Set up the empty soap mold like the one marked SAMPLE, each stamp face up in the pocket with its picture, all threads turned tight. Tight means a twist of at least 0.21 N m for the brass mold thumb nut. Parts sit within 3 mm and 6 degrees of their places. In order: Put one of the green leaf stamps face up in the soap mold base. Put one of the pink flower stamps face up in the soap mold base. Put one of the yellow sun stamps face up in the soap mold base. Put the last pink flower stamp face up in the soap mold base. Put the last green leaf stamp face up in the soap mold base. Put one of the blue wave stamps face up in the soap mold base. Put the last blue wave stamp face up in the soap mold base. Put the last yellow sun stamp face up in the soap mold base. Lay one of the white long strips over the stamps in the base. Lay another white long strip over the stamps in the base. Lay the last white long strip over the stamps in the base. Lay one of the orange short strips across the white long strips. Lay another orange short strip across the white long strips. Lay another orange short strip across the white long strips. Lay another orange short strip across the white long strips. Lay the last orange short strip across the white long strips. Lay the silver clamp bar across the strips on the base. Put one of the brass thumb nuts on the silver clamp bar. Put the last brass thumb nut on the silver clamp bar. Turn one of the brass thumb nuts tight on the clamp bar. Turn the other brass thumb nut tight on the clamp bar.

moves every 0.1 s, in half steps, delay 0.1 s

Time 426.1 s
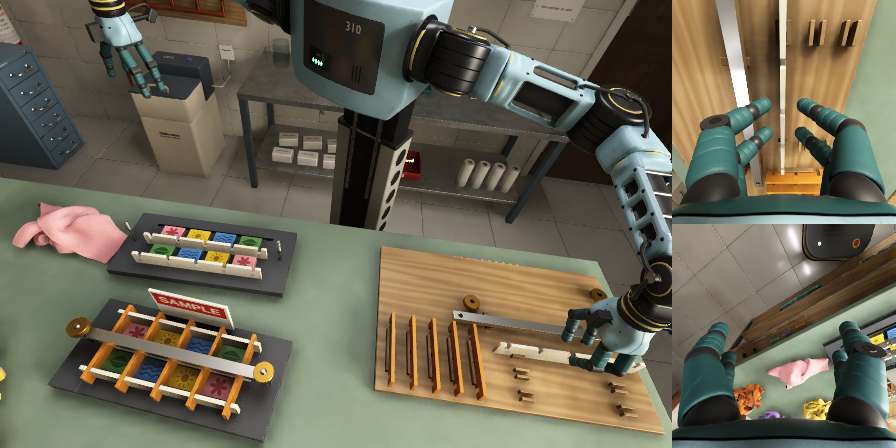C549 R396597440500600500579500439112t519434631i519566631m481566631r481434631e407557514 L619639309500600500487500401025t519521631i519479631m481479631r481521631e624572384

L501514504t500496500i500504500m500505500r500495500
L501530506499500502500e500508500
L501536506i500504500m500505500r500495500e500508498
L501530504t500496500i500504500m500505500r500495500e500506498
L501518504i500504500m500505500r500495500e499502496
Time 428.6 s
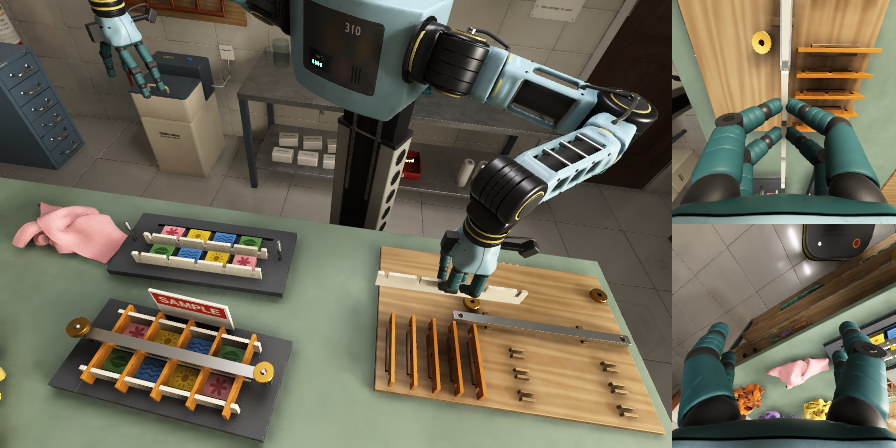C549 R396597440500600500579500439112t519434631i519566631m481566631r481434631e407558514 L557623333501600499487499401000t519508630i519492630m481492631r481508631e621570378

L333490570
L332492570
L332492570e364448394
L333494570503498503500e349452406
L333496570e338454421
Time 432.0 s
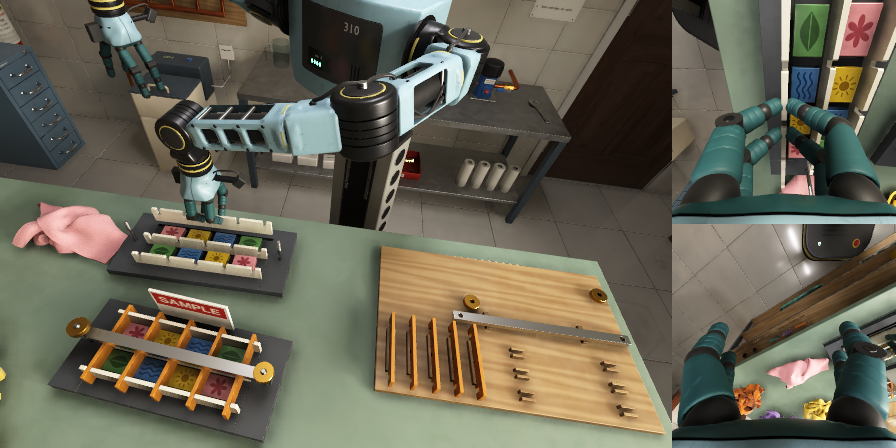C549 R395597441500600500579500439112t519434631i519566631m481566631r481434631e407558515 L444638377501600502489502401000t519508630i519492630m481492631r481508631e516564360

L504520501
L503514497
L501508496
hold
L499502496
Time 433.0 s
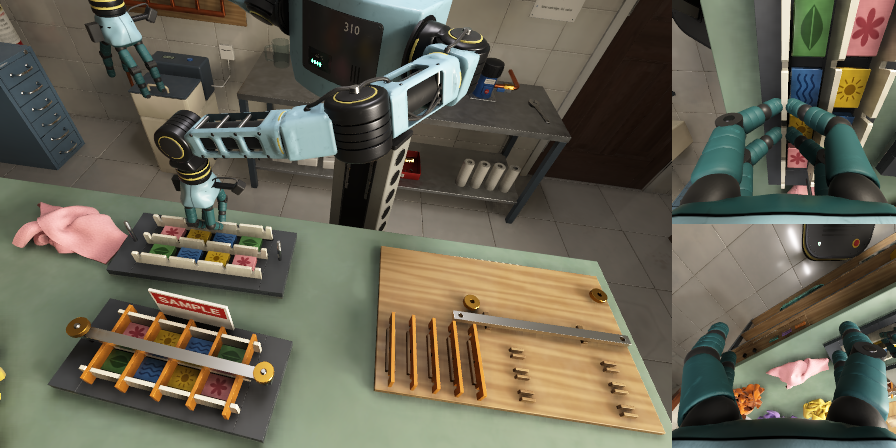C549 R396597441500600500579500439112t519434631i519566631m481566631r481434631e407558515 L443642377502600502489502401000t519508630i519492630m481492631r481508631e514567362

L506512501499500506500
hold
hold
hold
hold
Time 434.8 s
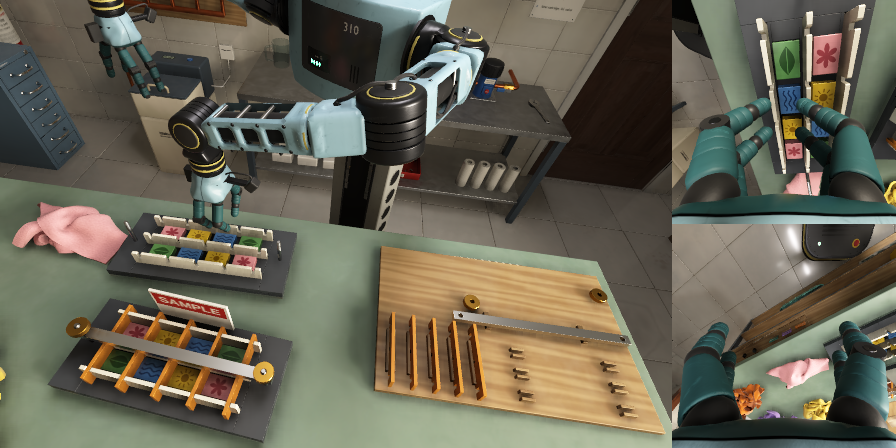C549 R395597441500600500579500439112t519434631i519566631m481566631r481434631e407558515 L453632371499600501474501403025t519520631i519479631m481479631r481521631e527560352

L651482409500564498500
L651488409500566498500e653486470
L653492409500566498500
L653496409499568496500
L653500409499568496500
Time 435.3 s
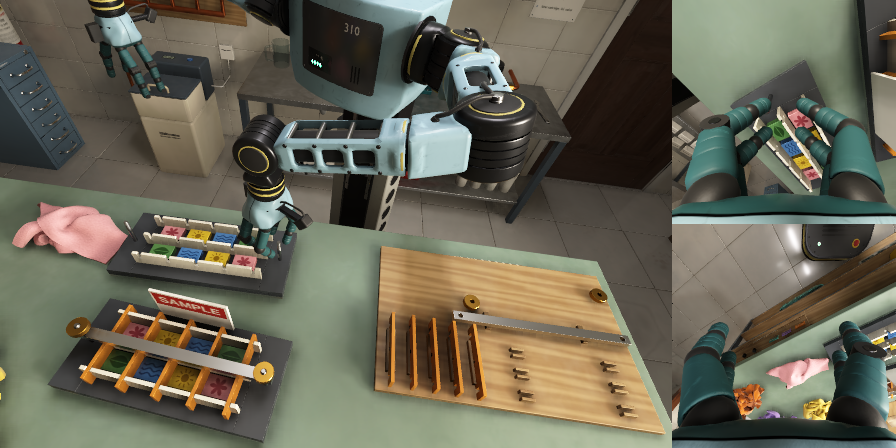C549 R395597441500600500579500439112t519434631i519566631m481566631r481434631e407558515 L482628352499600501436500423025t519520631i519479631m481479631r481521631e557557343

L653504407500566498500
L653508407500566498500
L653512407500566498500
L653516409500566498500
L653524409500566498500
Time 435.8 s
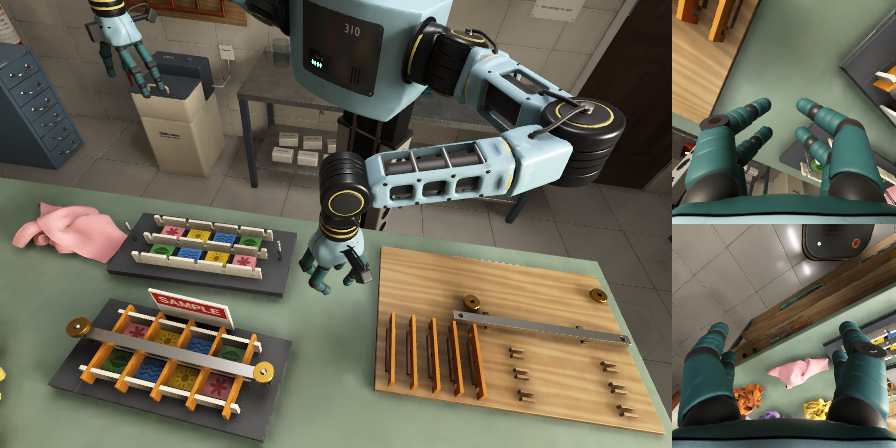C549 R396597441500600500579500439112t519434631i519566631m481566631r481434631e407558515 L511628334499600500409499459025t519520631i519479631m481479631r481521631e585559347

L649530410500566498500
L639538416498560499500
L622544426498554499500
L596550445498540499500
L568550464498528499500
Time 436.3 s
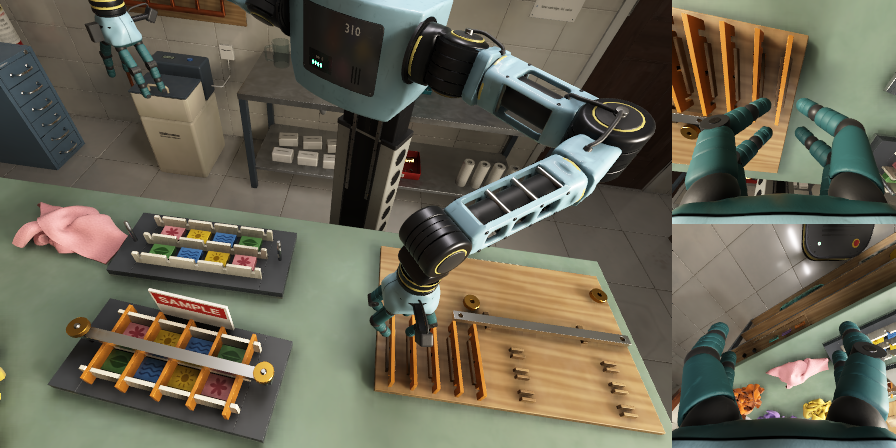C549 R396597440500600500579500439112t519434631i519566631m481566631r481434631e407558515 L538634316499600500400499501025t519520631i519479631m481479631r481521631e602564356

L539538481
L519522492
hold
hold
L502498501500500500500
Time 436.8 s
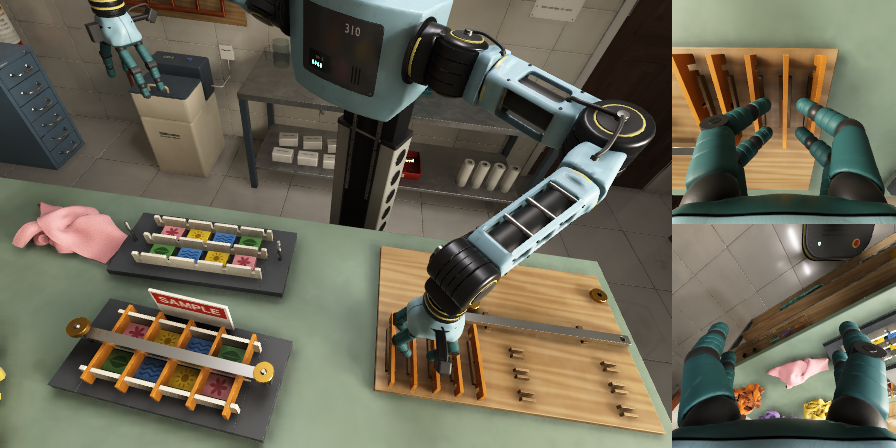C549 R396597440500600500579500439112t519434631i519566631m481566631r481434631e407558514 L547641311500600500401500513025t519520631i519479631m481479631r481521631e604565358

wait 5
L499500502
Le497494495
hold
L499498502
hold
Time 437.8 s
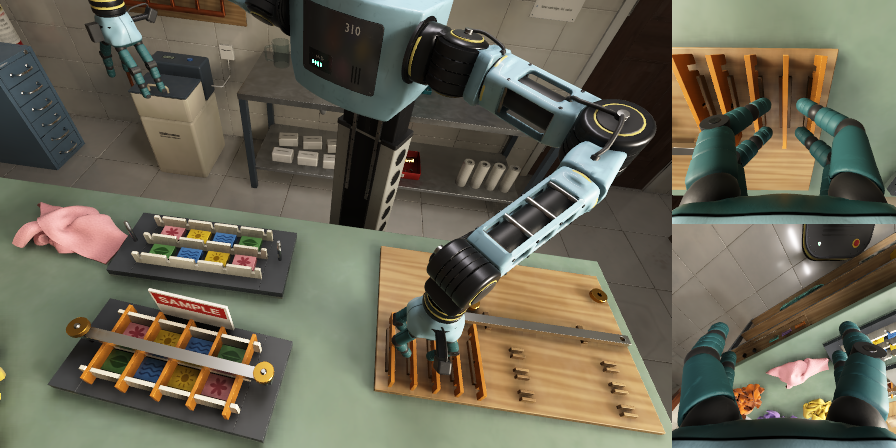C549 R396597440500600500579500439112t519434631i519566631m481566631r481434631e407558515 L546641311500600500401500513025t519520631i519479631m481479631r481521631e604565357

hold
hold
L500516502500502500500t500496500i500504500m500505500r500494500
L501532504
L501538504t500496500m500505500
L500532502t500496501i500504501m500505500r500494500
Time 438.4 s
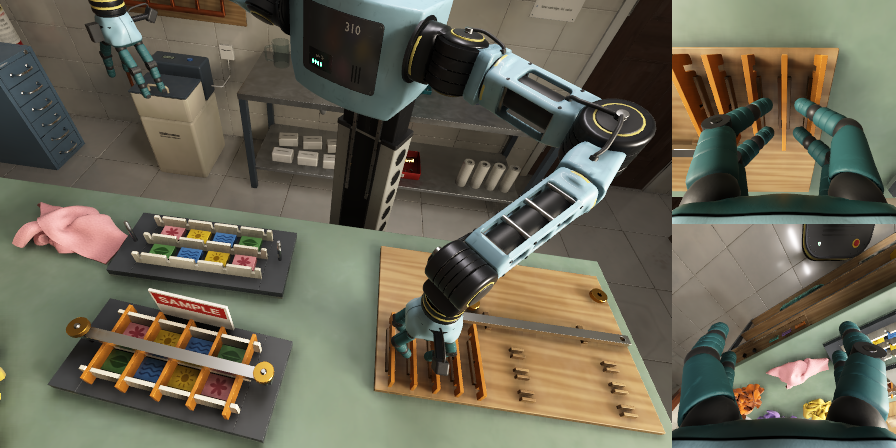C549 R396597440500600500579500439112t519434631i519566631m481566631r481434631e407557515 L546643311500600500401500513020t519518631i519481631m481482631r481517631e603565357

L500520502t500496501i500504501m500505500r500494500
Lt500495500i500504500m500505500r500494500
Lt500494500i500506500m500505500r500494500
Lt500494500i500506500m500505500r500494500
Lt500494500i500505500m500505500r500494500
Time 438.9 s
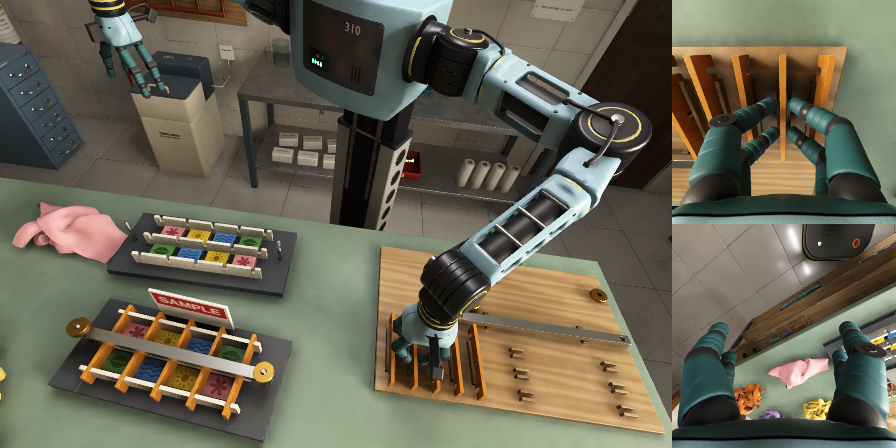C549 R396597440500600500579500439112t519434631i519566631m481566631r481434631e407557515 L546648312500600500401500514008t519511631i519487631m481489631r481510631e602566356

L502496501t500498499i500502499m500502499r500497499
L502476501t500492496i500513494m500514494r500486493
L499450502t500485491i500524486m500525486r500476485
L484416510t500480488i500531481m500532480r500469479
L463396519m500531480
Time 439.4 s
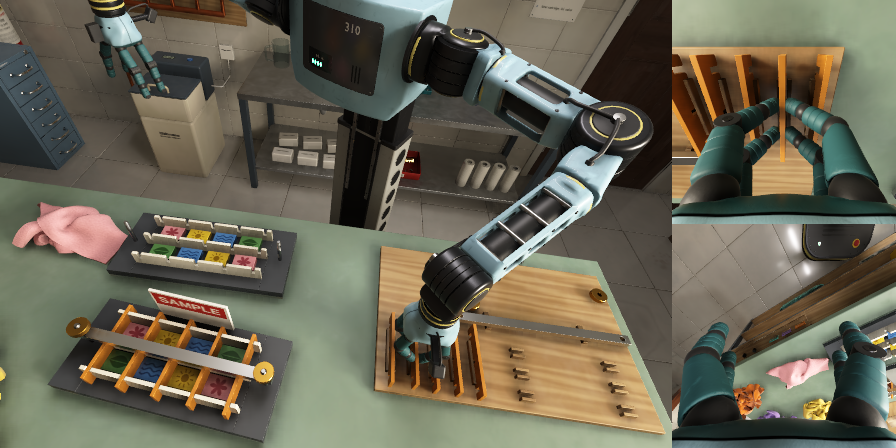C549 R396597440500600500579500439112t519434631i519566631m481566631r481434631e407557515 L546645312500600500401500514001t519507631i519490631m481490631r481507631e603565357

L426394536
L393404552t500482490e451470468
L363422565501500498500e423462452
L348440570
L343458576
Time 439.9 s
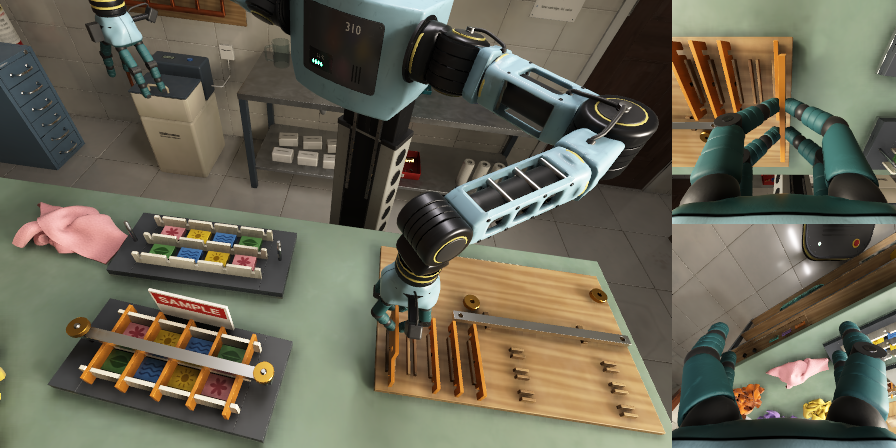C549 R396597440500600500579500439112t519434631i519566631m481566631r481434631e407557515 L531626318500600500401500514000t519506630i519490631m481491631r481507631e599561354

L339470577500498498500
L338480579
L336488579
L334496580e342486482
L334500580e335490495
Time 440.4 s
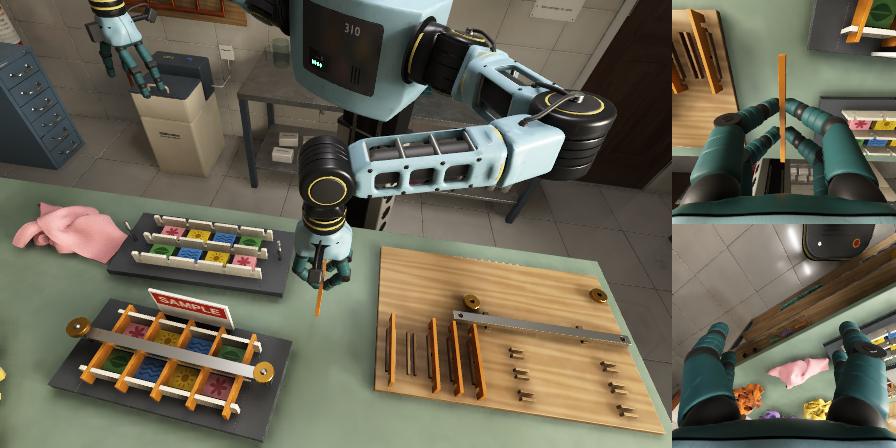C549 R396597440500600500579500439112t519434631i519566631m481566631r481434631e407558514 L500620333502600499401503513000t519506630i519490631m481491631r481507631e574555345

L334506580500500500500e332498510
L336510581e332504527
L336514581
L336518581
L338524579499498502500
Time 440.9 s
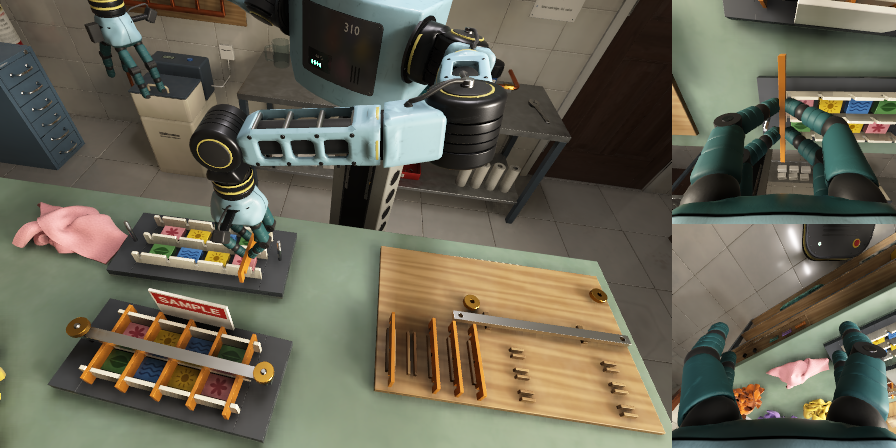C549 R395597441500600500579500439112t519434631i519566631m481566631r481434631e407558515 L467621348504600500401504513000t519506630i519490631m481491631r481507631e541554347

L339530577
L350536572
L367540564
L403546551
L436548535
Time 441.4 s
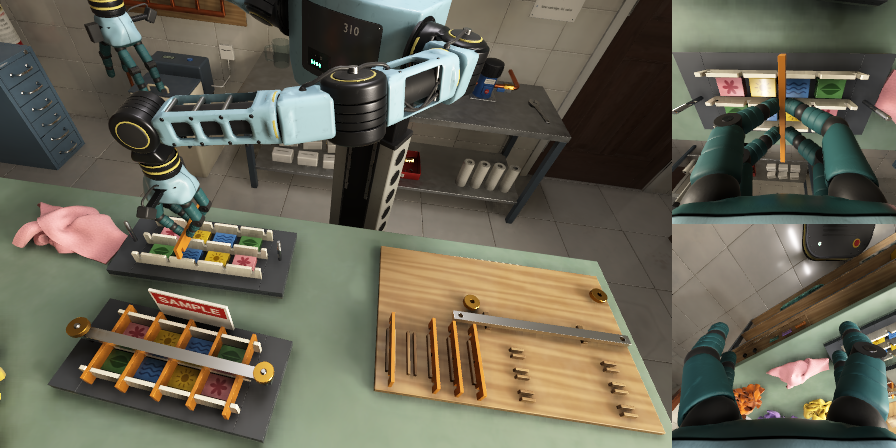C549 R395597441500600500579500439112t519434631i519566631m481566631r481434631e407558515 L436627362505600500401505512000t519506630i519490631m481491631r481507631e510562366

L468536520
L487522507499500502500
hold
Lt500483491m500531479
hold
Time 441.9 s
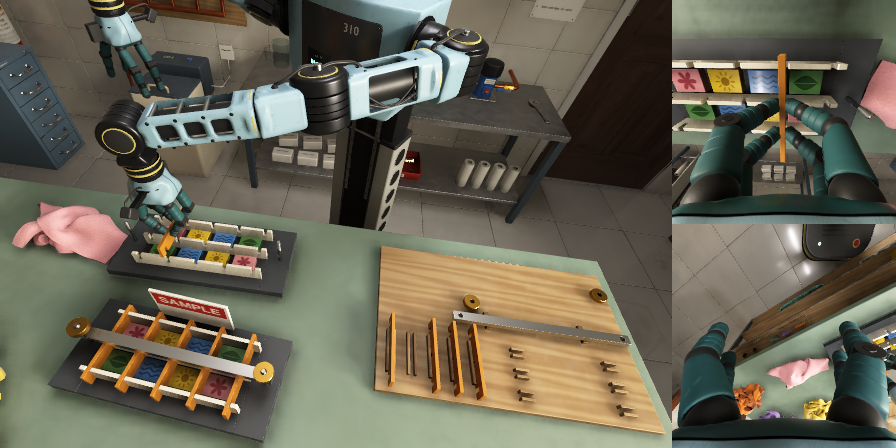C549 R395597441500600500579500439112t519434631i519566631m481566631r481434631e407558514 L427634367504600500401504512000t519506630i519490631m481491631r481507631e500569381

hold
hold
hold
L506508501
L506518501
L506526501
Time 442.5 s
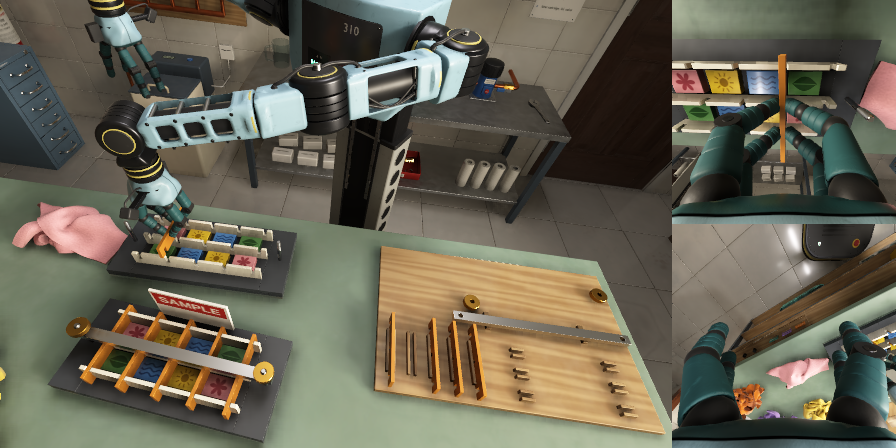C549 R395597441500600500579500439112t519434631i519566631m481566631r481434631e407558515 L427634366504600499401504512000t519506630i519491631m481491631r481507631e500569381

L507528503
L506528501
L504528501498502500500
L504530501
L505524503
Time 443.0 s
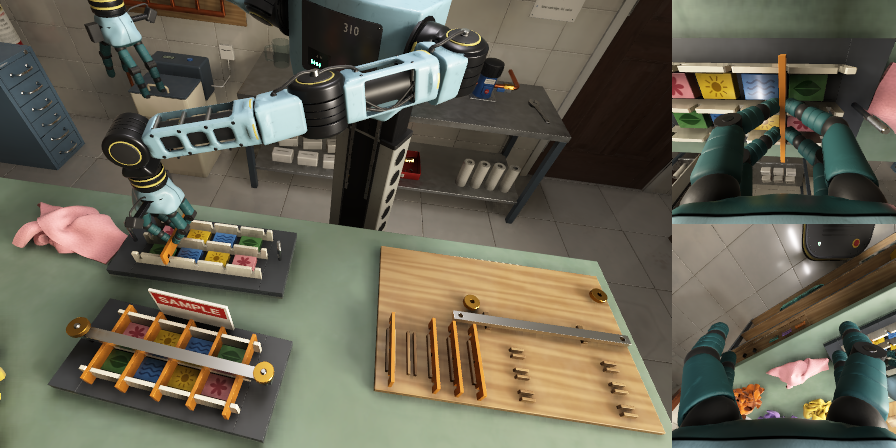C549 R395597441500600500579500439112t519434631i519566631m481566631r481434631e407558515 L427640366504600499401504512000t519506630i519491631m481491631r481507631e499572383

L507516503500500502500
hold
hold
hold
hold
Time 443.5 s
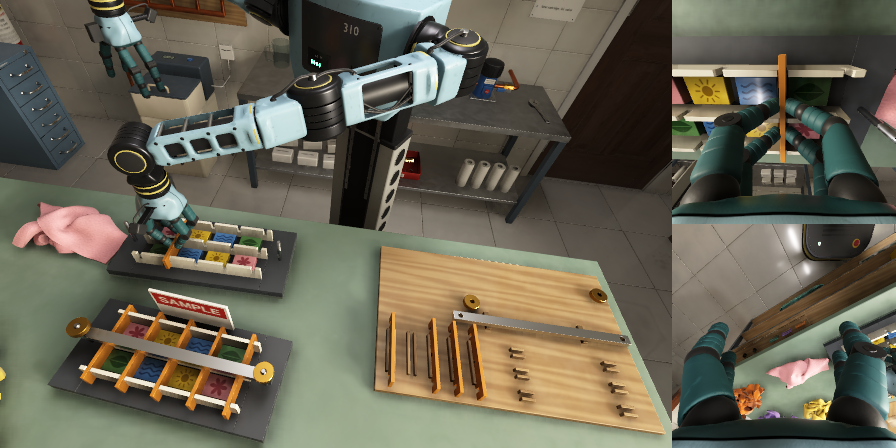C549 R395597441500600500579500439112t519434631i519566631m481566631r481434631e407558514 L427643366503600499401503513000t519506630i519491631m481491631r481507631e499574384

hold
hold
hold
L506480501
L506464501
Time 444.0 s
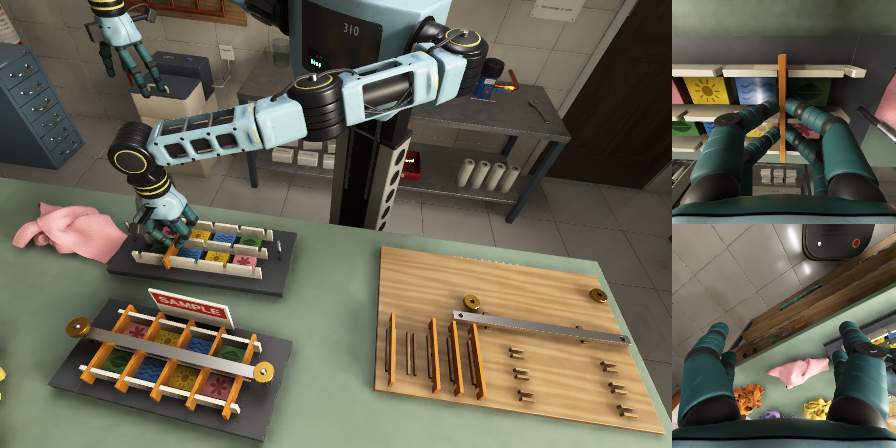C549 R395597441500600500579500439112t519434631i519566631m481566631r481434631e407558515 L427643367503600499401503513000t519506630i519491631m481491631r481507631e499574384

L506442501
L507434503
L509446502
L507468503
hold
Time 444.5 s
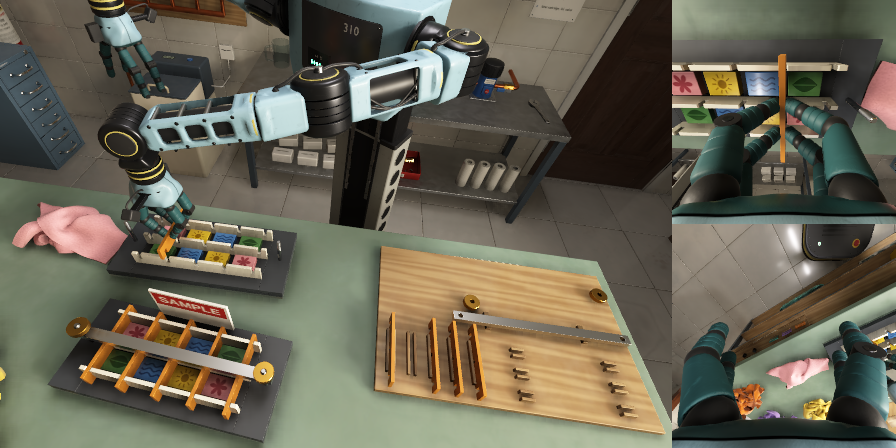C549 R395597441500600500579500439112t519434631i519566631m481566631r481434631e407558515 L427634366503600499401503512000t519506630i519491631m481491631r481507631e501568379

hold
hold
hold
hold
L508498500e498510500
L510498500e503508493
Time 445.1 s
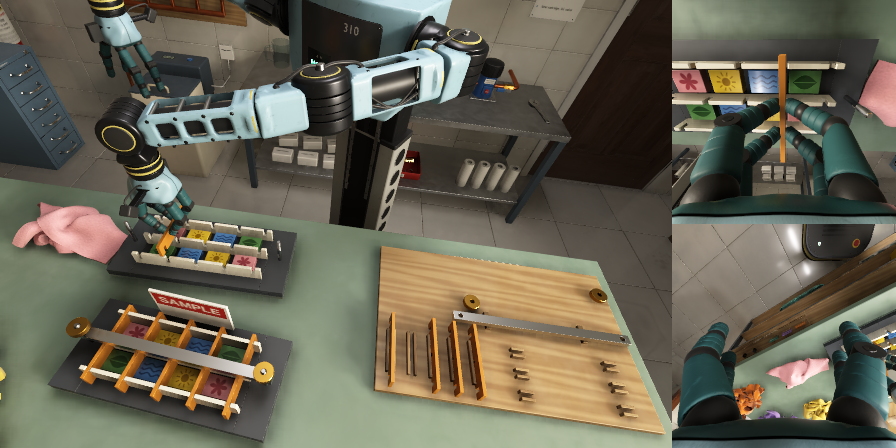C549 R395597441500600500579500439112t519434631i519566631m481566631r481434631e407558515 L427632367503600499401503512000t519506630i519491631m481491631r481507631e501568379

hold
Lt500484491r500470479
hold
hold
L503514503
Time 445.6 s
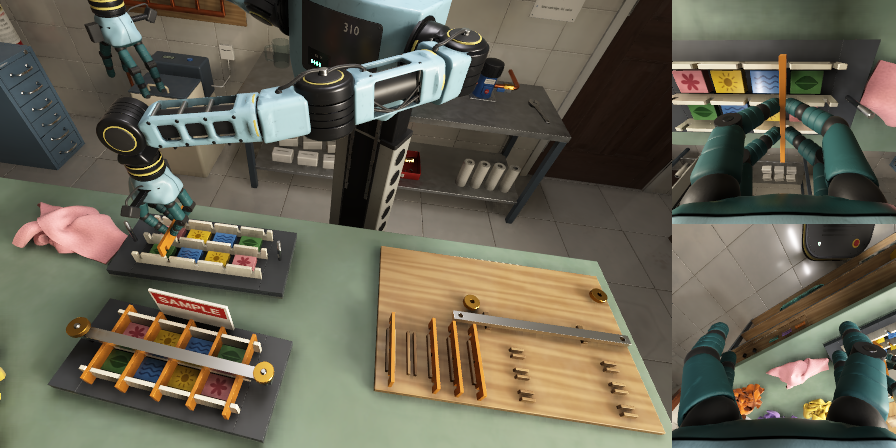C549 R395597441500600500579500439112t519434631i519566631m481566631r481434631e407558515 L428632366503600499401503513000t519507630i519491631m481491631r481507631e502568377

L499528504500498500500
L499536504
L500534502
L502530501498500500500
L504530501
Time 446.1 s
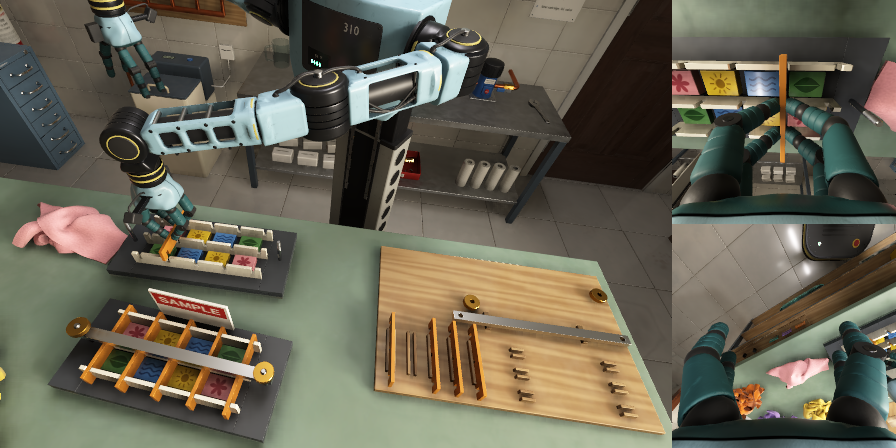C549 R395597441500600500579500439112t519434631i519566631m481566631r481434631e407558515 L427637367504600500401504512000t519507630i519491631m481491631r481507631e500571381

L506530501
L506526501
hold
hold
hold
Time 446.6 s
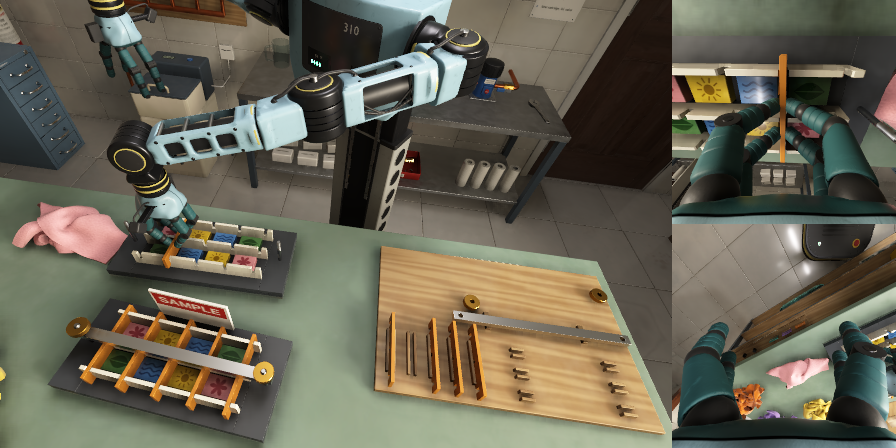C549 R395597441500600500579500439112t519434631i519566631m481566631r481434631e407558515 L427643367504600499401504512000t519507630i519491631m481491631r481507631e499574384

hold
L506482501
L506464501
L506442501
L507434503
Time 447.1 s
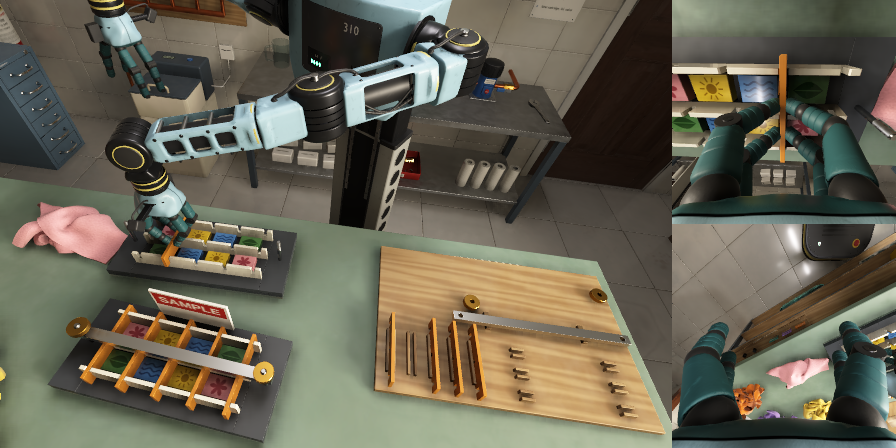C549 R395597441500600500579500439112t519434631i519566631m481566631r481434631e407558515 L427640366503600499401504512000t519507630i519491631m481491631r481507631e500574383

L507446503
L507468503
hold
hold
hold
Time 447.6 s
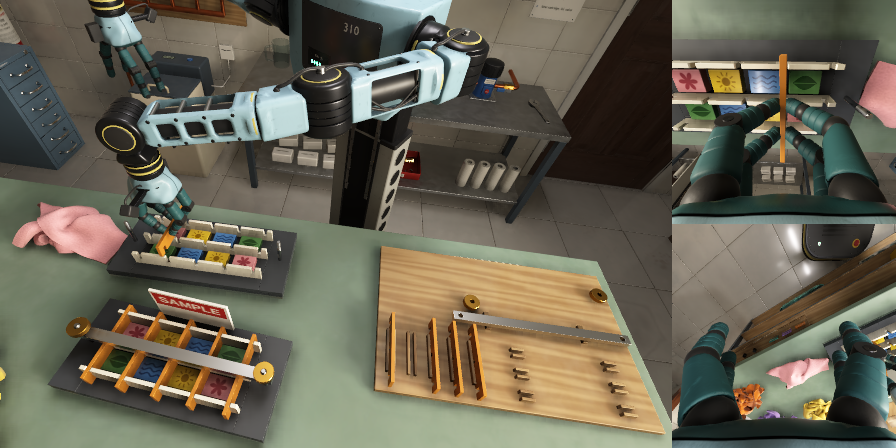C549 R395597441500600500579500439112t519434631i519566631m481566631r481434631e407558515 L427633367503600499401503512000t519507630i519491631m481491631r481507631e501569379

hold
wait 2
L504514499500498500500e495502514
Re498498499 L503528497t500484492i500529482m500531478e494510520
L503532497500498502500
L503530497
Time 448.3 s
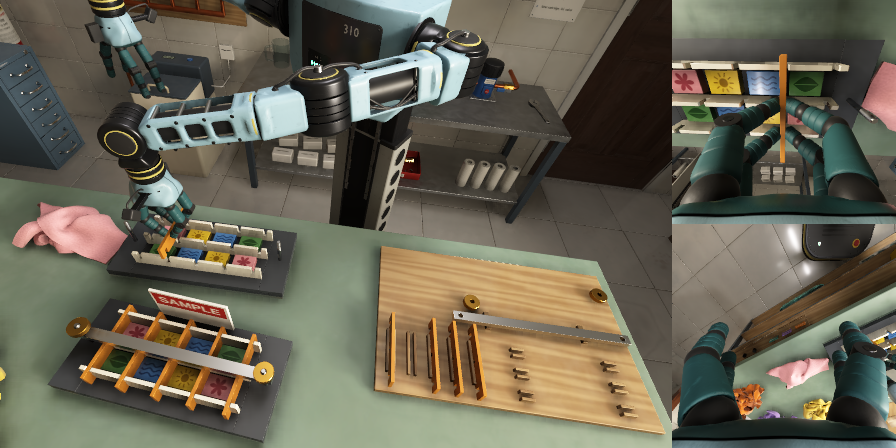C549 R395597441500600500579500439112t519434631i519566631m481566631r481434631e407558514 L427635366504600499401504511000t519507630i519491631m481491631r481507631e501569380

L504530501
L504530501
L505532503
L507532503
L507524503
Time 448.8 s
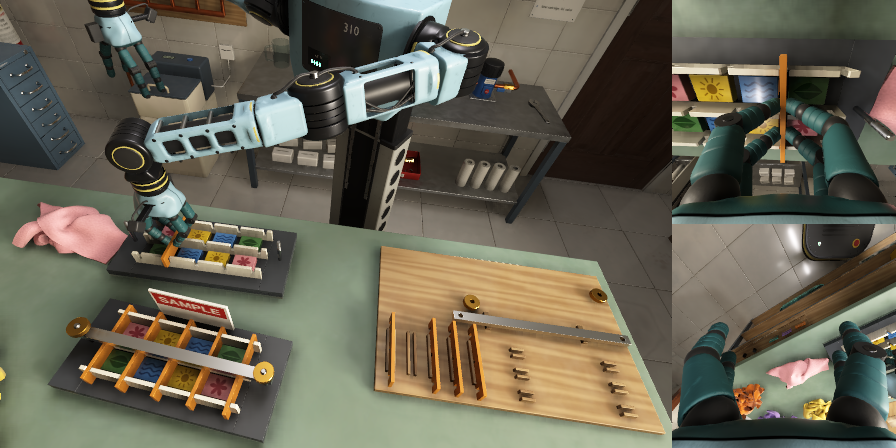C549 R395597441500600500579500439112t519434631i519566631m481566631r481434631e407558515 L427642366503600499401503511000t519507631i519491631m481491631r481507631e500573383

L507514503
hold
hold
hold
Lt500492496i500515492m500517491r500483491
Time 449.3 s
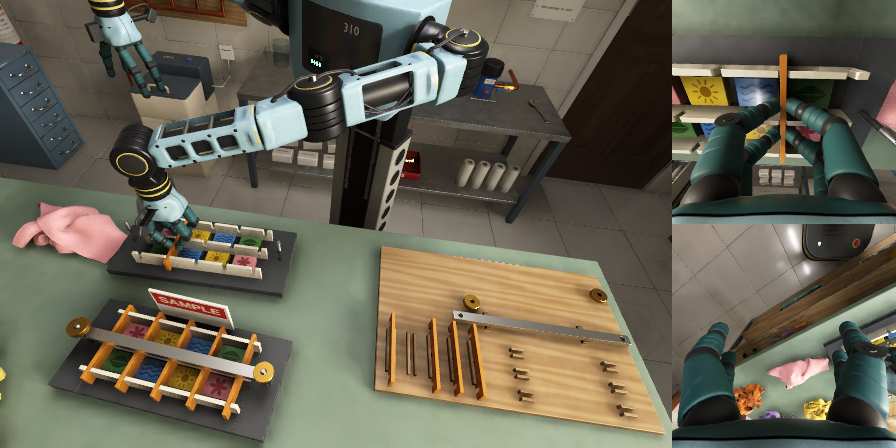C549 R395597441500600500579500439112t519434631i519566631m481566631r481434631e407558515 L427644366503600499401503511000t519507631i519491631m481491631r481507631e499574384

L504496501t500499500i500499500m500500501r500500501
Lt500502500i500498500m500498500r500502500
L504492501t500504500i500496500m500496500r500504500
L504484501t500511500i500491500m500490499r500512499
L506472501t500513500i500488500m500488499r500514499
L516460496t500509500i500493500m500492500r500510500
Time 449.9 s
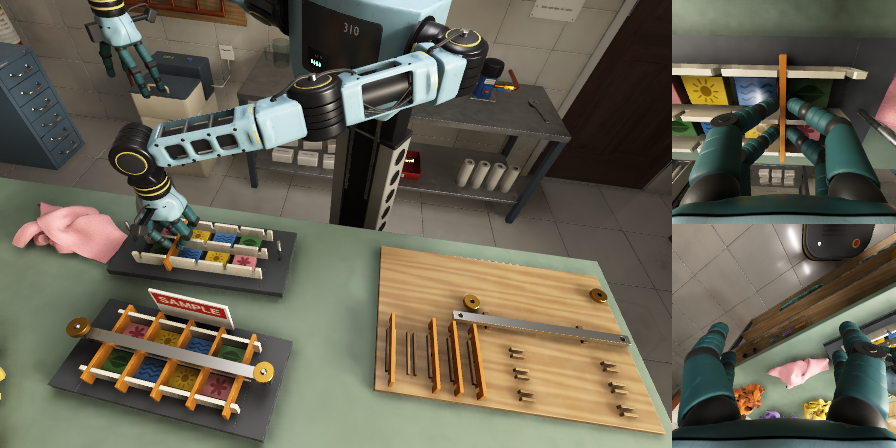C549 R395597441500600500579500439112t519434631i519566631m481566631r481434631e407558515 L427644366503600499401503511010t519512631i519486631m481486631r481512631e499574384

L533454490m500497500r500504500
L564456475
L598464461e594464373
L631472447e625466366
L652478438e640472379
